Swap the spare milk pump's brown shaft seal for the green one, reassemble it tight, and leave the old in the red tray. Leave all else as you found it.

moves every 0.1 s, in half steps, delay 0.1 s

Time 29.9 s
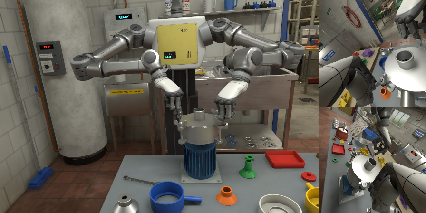C519 R510583472500600500564500423000t522548587i519552634m507547580r489543571e410538521 L553583441500600500576500565000t523452587i519449634m507453580r489457571e640539514

R538498518 L484496548
R523500530 L469498531
R509500531 L465500513i500498501
R500498522 L474498504
hold
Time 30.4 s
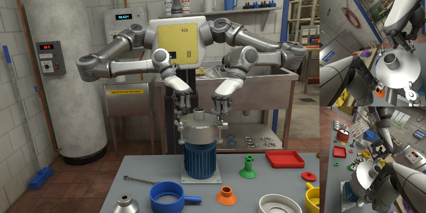C519 R518583476500600499564500423000t522548587i519552635m507547580r489543571e416539517 L550583450500600500576500565000t522452587i519450634m507453580r489457571e642541516

hold
hold
hold
R498490502 L498492502
R498482500 L498484504
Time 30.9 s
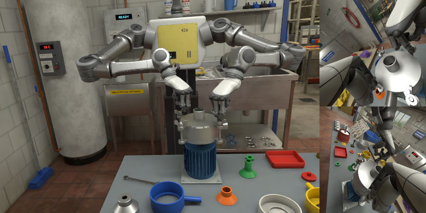C519 R519583477500600499564500423000t522548587i519552635m507547580r489543571e416539517 L549583450500600500576500565000t523452587i519449634m507453580r489457571e641541516

R496468496 L499470508
R493460487 L500462516
R487462467 L501460536
R479470444 L502466558
R471486424 L503478578
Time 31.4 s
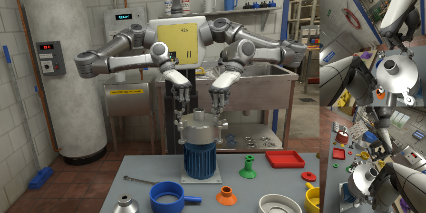C519 R517576473500600499564500423000t522548587i519552635m507547580r489543571e415534516 L549576454500600499576500565000t523452587i519449634m507453580r489457571e643538516

R468500417 L503490590
R471518428 L504506588
R479530448 L503518576
R487536473 L501528556
R495534490 L499534534
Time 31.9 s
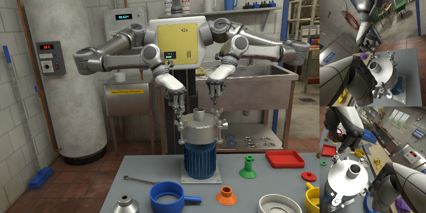C519 R511578455500600500564500423000t522548587i519552635m507547580r489543571e415531515 L550575473500600499576501565000t523452587i519449634m507453580r489457571e650539524

R498526500 L500534516
R498516502e502504500 L499530508
Re500498500 L498522504
R498500504 L498512502
L500504502
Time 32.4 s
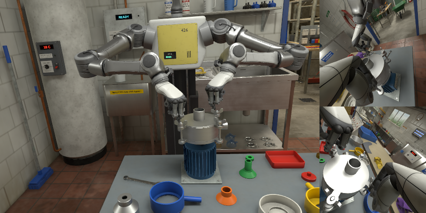C519 R510584453500600500564500423000t522548587i519552635m507547580r489543571e416534516 L550583478500600500576500565000t523452587i519449634m507453580r489457571e651544528

hold
hold
L498498502
R498498500 L496498500
R487498493 L487498493
R480498484 L478498484
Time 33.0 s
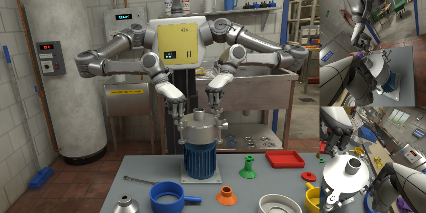C519 R510584453500600499564500423000t522548587i519552635m507547580r489543571e416534516 L550584478500600500576500565000t523452587i519449634m507453580r489457571e651545528

R479498470 L481498468
R488498459 L492498457
R512498457i499503501 L518498454i499497501
R535500465i499505502 L541498466i499496501
R549500487 L556498493i499496501
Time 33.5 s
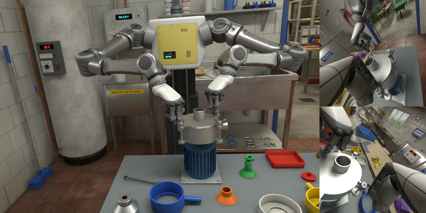C519 R508584444500600500564500423000t522548587i519548633m507547580r489543571e418532514 L549584469500600500576500564000t523452587i519449634m507453580r489457571e647544523

R553498513i499505502 L556498523
R542496538 L537498549i499497501
R521496554i499503501 L508496562
R491498555 L475498553i499499500
R468498545i500501500 L449498535i500502499e474522476
